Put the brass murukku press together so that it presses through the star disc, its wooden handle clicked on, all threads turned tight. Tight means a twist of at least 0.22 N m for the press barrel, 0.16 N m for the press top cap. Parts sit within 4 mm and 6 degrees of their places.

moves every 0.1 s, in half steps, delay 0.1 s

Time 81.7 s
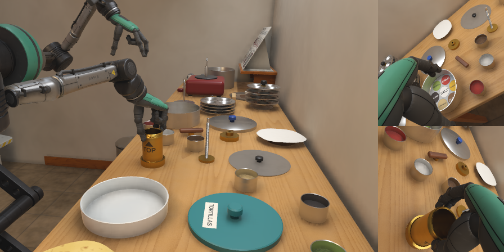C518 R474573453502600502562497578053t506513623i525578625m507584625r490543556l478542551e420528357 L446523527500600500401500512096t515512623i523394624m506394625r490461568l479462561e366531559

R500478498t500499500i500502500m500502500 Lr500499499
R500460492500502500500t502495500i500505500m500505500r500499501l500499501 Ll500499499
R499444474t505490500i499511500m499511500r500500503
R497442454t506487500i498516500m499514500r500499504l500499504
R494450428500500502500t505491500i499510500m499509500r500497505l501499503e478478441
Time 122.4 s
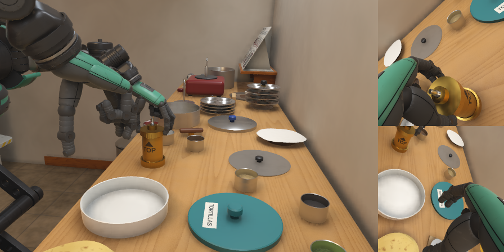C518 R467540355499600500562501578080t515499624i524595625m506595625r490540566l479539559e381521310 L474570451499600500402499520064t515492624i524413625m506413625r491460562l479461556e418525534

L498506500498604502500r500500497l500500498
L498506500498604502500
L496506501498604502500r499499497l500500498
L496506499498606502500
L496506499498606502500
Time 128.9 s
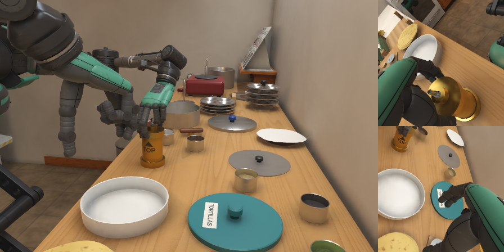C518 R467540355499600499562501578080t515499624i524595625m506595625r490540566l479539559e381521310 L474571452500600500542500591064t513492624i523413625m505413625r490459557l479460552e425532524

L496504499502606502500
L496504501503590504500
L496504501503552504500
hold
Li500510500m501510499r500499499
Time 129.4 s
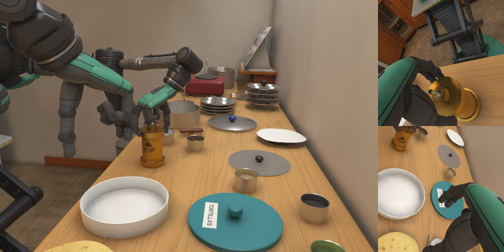C518 R467540354499600500562501578080t515499624i524595625m506595625r490540566l479539559e381521310 L474571451500600500594500533064t515493624i523414626m505414625r490458556l478459551e433530504

hold
L496502503t501484499i500506500m500506499e499494504
L496500503502498500500t501498500i500501500m500502500r500501500e499490506
L494496503500496500500t500501500i500499500m499500500e498490511
L496494503500494500500t501501500i500499500m500499500e498490511
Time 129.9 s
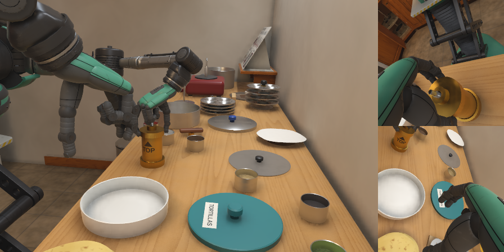C518 R467540355499600500562501578080t515499624i524595625m506595625r490540566l479539559e381521310 L474571451500600500594500534066t514495624i523413626m505414625r490458556l478459551e433529504

L496496503500478500500t501501500i500498500m500498500e496492521
L498498500500442500500t501501500i499497500m500497500
L498498500500412500500t501507500i500492500m500493500r500500503l500501502
L498500502500398500500m501492500r500501504l501502505
L498500502500396500500i501495500r500501507l500501504
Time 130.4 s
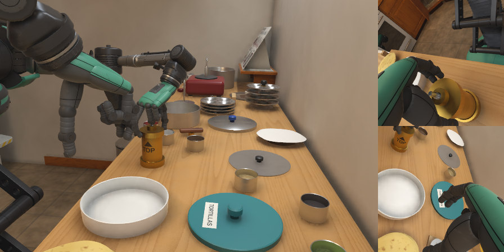C518 R467540355499600500562501578080t515499624i524595625m506595625r490540566l479539559e381520310 L474571452500600501569499573078t515500624i523407626m505408625r490458558l478459552e430529514

L498500500500394500500
L500500498500394500500r500501504l500500502
L500500498500394498500r500500502e448484567
L500500500500396498500t500499500r500500502
L500500500500398498500r500500502l500500502
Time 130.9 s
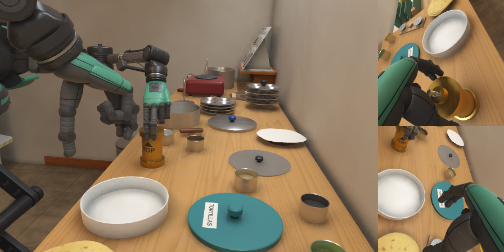C518 R467540355499600500562501578080t515499624i524595625m506595625r490540566l479539559e381521310 L474571452499600502481498598085t515503624i524404626m506404625r490460564l478460557e417529535

L500498500500400498500
L500498500500400498500
L500500500500400498500l501500501
L502498500500396498500
L500498500502394498500e541494459
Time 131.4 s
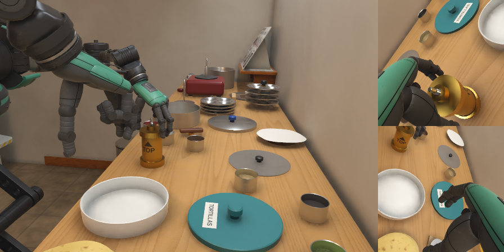C518 R467540355499600500562501578080t515499624i524595625m506595625r490540566l479539559e381521310 L473571452499600500412499547084t515502624i524404626m506404625r490460566l479461559e413526540

L500500498502394498500l500500501
L500500498502396498500e557488428
L500498500502396500500
L498496500502404500500e548484421
L498498500502440502500
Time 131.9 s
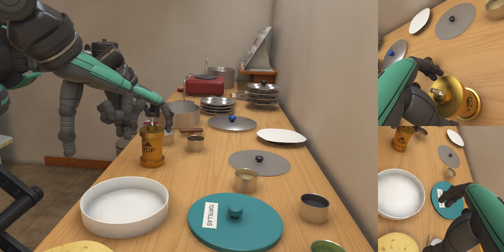C518 R467540355499600499562501578080t515499624i524595625m506595625r490540566l479539559e381521310 L474571452500600499406500465084t515502624i524404626m506404625r490460566l479461560e425524525

hold
L498502500502496502500
hold
hold
Lt500495500i500502499m500504500
L500498500500502500500t500489500i500508499m500509500
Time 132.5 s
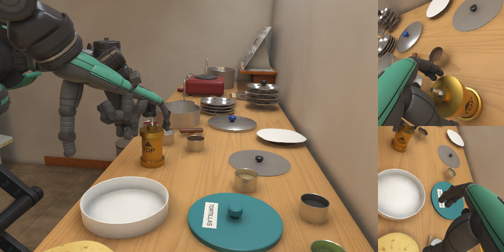C518 R467540355499600500562501578080t515499624i524595625m506595625r490540566l479539559e381521310 L474571452500600501419500441084t515502624i524404626m506404625r490460566l479461560e428523518

L502498500500504500500t500486500i500512500m500512500
L502500500498506500500t500487500i500514500m500512500
L502500500498516500500t500498500i500503500m500504500
L502502498500550500500t501489500i499504500r500500499l500500499
L502506498500584500500t501479499i499508500m500506499r500500497l500500497
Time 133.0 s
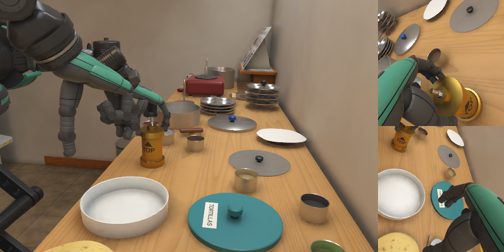C518 R467540355499600500562501578080t515499624i524595625m506595625r490540566l479539559e381521310 L474571452500600500416500446065t515494624i524413625m506414625r490460566l479461560e428523520

L500506500500602502500t502473497i499511500m500509498l501500497
L500506500498606502500r500500497
L500508500498606502500t503474497i499513500m500511499r500500497l501499498
L500506500498604502500r500500497l500500498
L500506500498604502500r500500497l500500498
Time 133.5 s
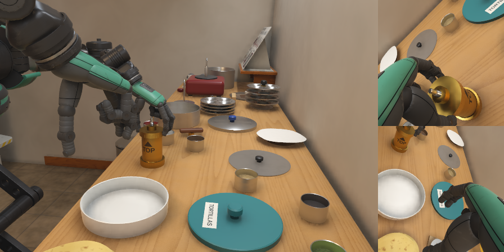C518 R467540355499600500562501578080t515499624i524595625m506595625r490540566l479539559e381521310 L474571451499600501402499519064t514492624i523413625m506413625r490460563l479460557e416525537

L498506500498604502500r500500497l500500498
L498506498498606502500
L498506498498606502500t502475497r500499498l500499498
L496506499498606502500
L496506499500606502500
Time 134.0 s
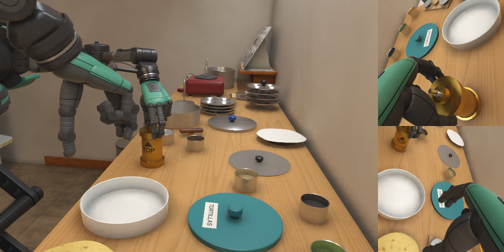C518 R467540355499600500562501578080t515499624i524595625m506595625r490540566l479539559e381521310 L474571452501600501457500590064t515492624i523413625m506413625r491460559l479460553e414528538

L496506499501606504500r499499499l500499499
L496506499501606504500
L494506501501606504500
L494506501502606502500r500499499l500500499
L496506501502606502500
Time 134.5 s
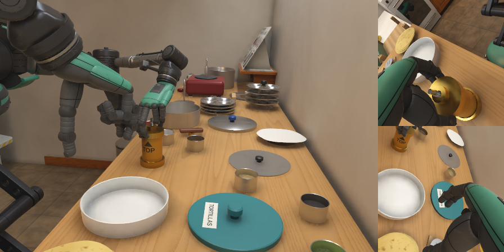C518 R467540355499600499562501578080t515499624i524595625m506595625r490540566l479539559e381521310 L475571452501600499548500588064t514492624i523413625m505413625r490459557l478458552e427531521

L496506501502596502500
L494506501503560504500
hold
hold
hold
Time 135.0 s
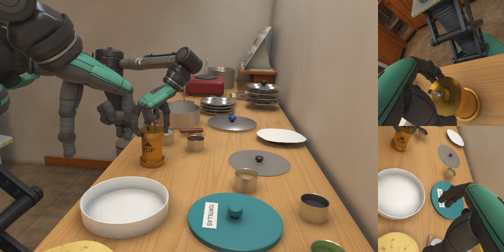C518 R467540354499600500562501578080t515499624i524595625m506595625r490540566l479539559e381521310 L474571451500600499594500534064t514493624i523414625m505414625r490458556l478458551e433530505

L496500503502498500500t503482499i500509500m500507499r500499500e499490506
L496496503502496500500t501495500i500502500m500502500r500499500e500484508
L496496503502494502500t500501500i500499500m500499500r500501500e499486506
L496496503502488502500t500501500i500498500m500499500r500501500e496490511
L496496503502454500500t501501500i500498500m500498500
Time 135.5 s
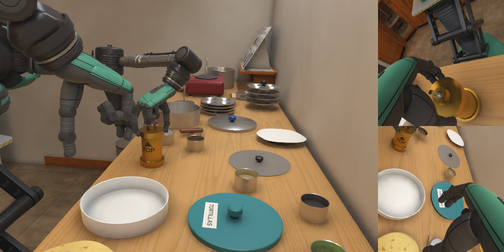C518 R467540355499600500562501578080t515499624i524595625m506595625r490540566l479539559e381521310 L474571452500600500593500535066t513495624i523413625m505413625r490457556l478458551e433528506

L496498503502418500500t501501500i500497500m500497500
L496500503500398500500t501506500i500494500m500494500r500500502l500501501
L498500500500394500500t501508500i500492500m501492500r500500504l500501503
L498500500500394498500t501506500i500495500r500501503l501502506
L498500498500394498500t501502500r500501506e446494580
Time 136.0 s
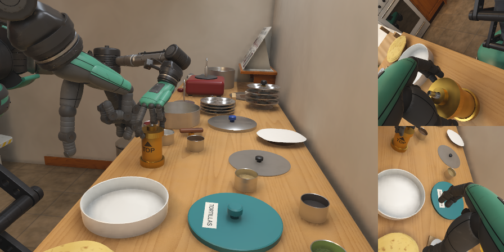C518 R467540355499600500562501578080t515499624i524595625m506595625r490540566l479539559e381521310 L474571452500600502550498586080t514501624i523406626m506407626r490458558l478459552e426530523

L498500498498392498500l500500502
L500500500498392498500r500501504l500500502
L500500500500396498500r500500502l501501502
L500498498500398498500r500500502l501501503
L500500498500400498500
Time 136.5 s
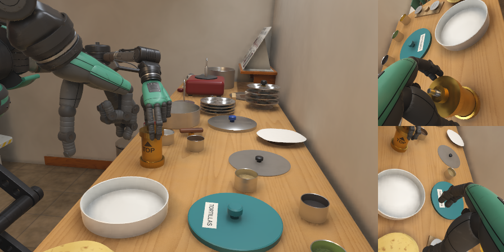C518 R467540355499600500562501578080t515499624i524595625m506595625r490540566l479539559e381521310 L474571452500600502459498591084t515503624i523404626m506404625r490460565l479461558e413527539

L500500498500398498500e506486497
L500498500500396498500
L500498500500396498500
L502498500502394498500
L500500498502394498500e557488428
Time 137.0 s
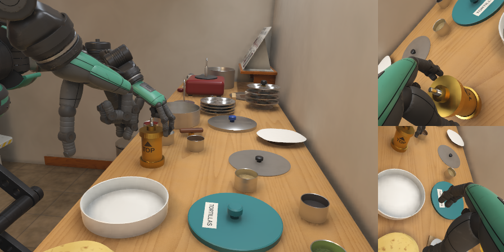C518 R467540355499600500562501578080t515499624i524595625m506595625r490540566l479539559e381521310 L473571452499600500403499523084t515503624i523404626m506404625r490460566l479461560e416525536

L500498498502394498500
L498498500502396500500e551486417
L498500500502428500500
hold
L498500500502494502500
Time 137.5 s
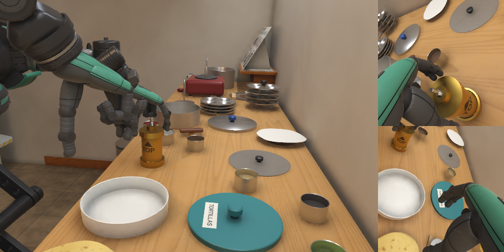C518 R467540355499600499562501578080t515499624i524595625m506595625r490540566l479539559e381521310 L474571451500600500417500444084t515503624i523404626m506404625r490460566l479461560e428523519

hold
Lt500497500i500501500m500501500
Lt500491500i500506500m500507500
L500500500500504502500t500487500i500511500m500512500
L500500500498506502500t500487500i500511500m500512500
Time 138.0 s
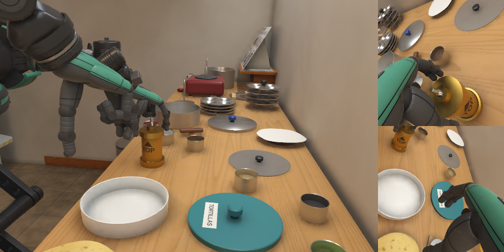C518 R467540355499600500562501578080t515499624i524595625m506595625r490540566l479539559e381521310 L473571452500600501421501439078t515499624i523406626m506406625r490460566l479461560e429523518

L500500502498506500500t500488500i500511500m500512500
L500502502500506500500t500487500i500505500m500505499r500500499l500500499
L500508500500510500500t502469496i499512500m500512498r500500497l500500498
L502516500500536502500t503453488i499520498m500520495l501500497
L502520500498572502500t504452488i499522498m500521495r500500497
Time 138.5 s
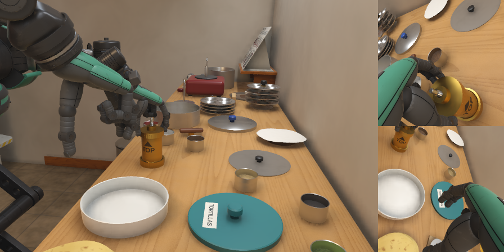C518 R467540355499600500562501578080t515499624i524595625m506595625r490540566l479539559e381520310 L474571452500600500417500444064t515493624i523413626m506414625r490460565l479461559e428523519

L502520502498592502500t505452487i499524497m500523494r500500497l501499497
L500518502498598502500r500500497
L500518500501598504500t507452487r500500497l500500498
L500520500501600504500t507452486m499523495r500500497l500500498
L498518500500600502500
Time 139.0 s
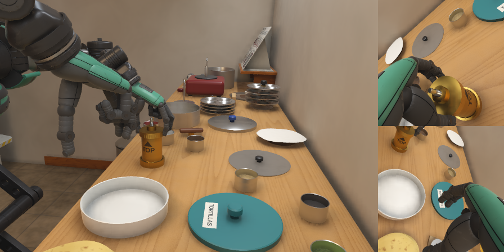C518 R467540355499600500562501578080t515499624i524595625m506595625r490540566l479539559e381521310 L474571451500600501401500516062t513492624i524414625m507414625r491460560l479461554e417524535

L498516500498598502500t505452486r499499498l500499498
L498516500499588504500
L498516498499574504500
L496516499498566502500r500499499l500499499
L496518499500564502500
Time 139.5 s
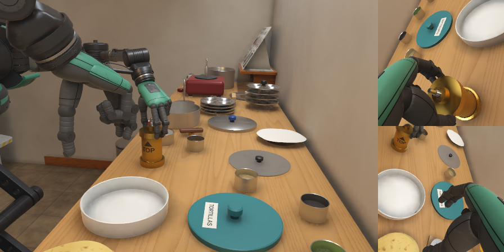C518 R467540355499600500562501578080t515499624i524595625m506595625r490540566l479539559e381521310 L474571452500600500443500582062t513491624i524414625m506414625r490459558l479460552e412526540

L496516499501564504500
L496516501501562504500t507453487r500499499l500499499
L496516499501564504500
L494516501500564502500
L496518503500564502500
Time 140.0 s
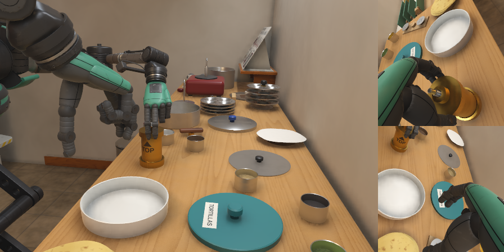C518 R467540355499600500562501578080t515499624i524595625m506595625r490540566l479539559e381521310 L474571451500600500494500600062t515491624i524413625m506414625r490458556l478458551e417529535

L498516502500564502500
L500516502502564502500
L500518502502564502500t500453486r500499500
L500516502500564502500
L500516502500564502500
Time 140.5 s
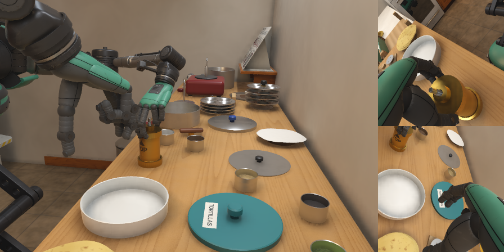C518 R467540355499600499562501578080t515499624i524595625m506595625r490540566l479539559e381521310 L473572452500600500548500588062t518491624i524413625m505415625r490457556l478458550e425531523

L500516502502552502500t498453487
L500516502502534502500
L500516502500524502500
L500516502500524502500
L500516502502524500500t498453487m501522495
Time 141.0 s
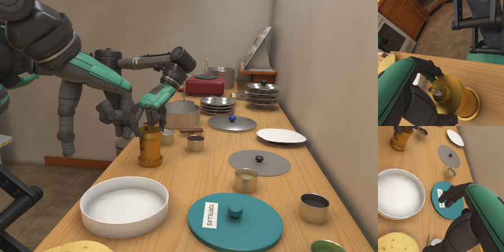C518 R467540355499600500562501578080t515499624i524595625m506595625r490540566l479539559e381521310 L473572452500600500577501563062t517491624i524413625m505415625r490457556l478458550e430531513

L502500502500494500500
hold
hold
L500502500500500500500
hold
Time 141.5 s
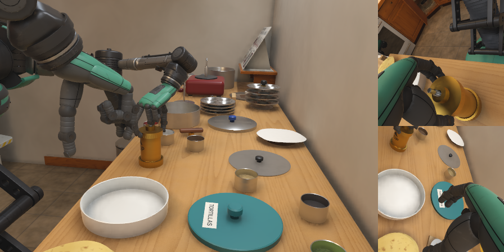C518 R467540355499600500562501578080t515499624i524595625m506595625r490540566l479539559e381521310 L474572452499600499578501562062t510490624i525413625m507413625r490457556l478458550e430532513

Lt503471495i498514499m499515497
L500500500500500500500t500495500i500502500m500503500
Lt500501500i500499500m500499500
L500500500500498500500t500501500i500499500m500499500
L500492500t500501500i500498500m500498500
L500472500500500500500t500501500i500498500m500498500
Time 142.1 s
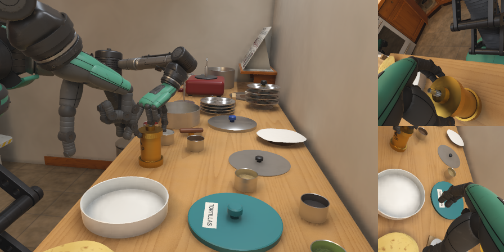C518 R467540355499600500562501578080t515499624i524595625m506595625r490540566l479539559e381521310 L474571452499600499577501563067t510494624i525411625m507411625r490457556l478458550e430532513

L500450498t502507499i500493500m500493500r500502502l500501502
L498432498500494500500t503511500i499489500m500489500r500503504l500501503
L501422506500484500500t503511500i499488500m499488500r500502507l501502506e498464511
L511416524502474500500t502506501i499494500m499494500l501501503
L521434547500466500500t502502500i499501500m499500500r500500504l500500502
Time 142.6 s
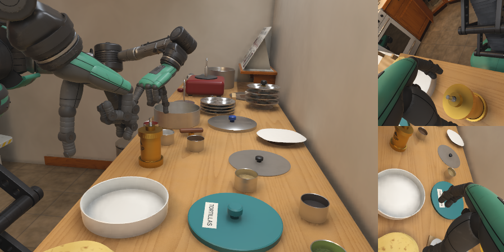C518 R467540355499600500562501578080t515499624i524595625m506595625r490540566l479539559e381521310 L474556452499600499573501569092t513505624i524397625m507398625r490460562l478460555e430526514

L532478571500462500500t501499500i499504500m500503500l500500502
L542518588500460500500t501499500i500503500m500503500r500500502
L547538593500460500500r500500502
L546542591500458500500l500500502e476510541
L544544589500456500500e477510537
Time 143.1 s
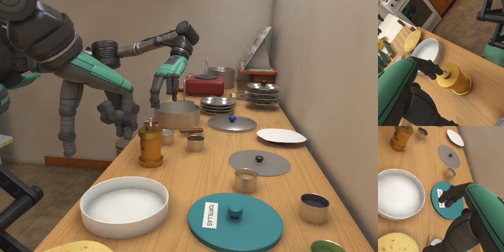C518 R467540355499600500562501578080t515499624i524595625m506595625r490540566l479539559e381521310 L484555472500600499544501590089t515505624i524401625m506401625r490460566l478460558e426525524

L544542589502456500500e478508531
L544544589502458500500l501501501e480506524
L544544589500460500500
L544542587500462498500
L540540582502466498500
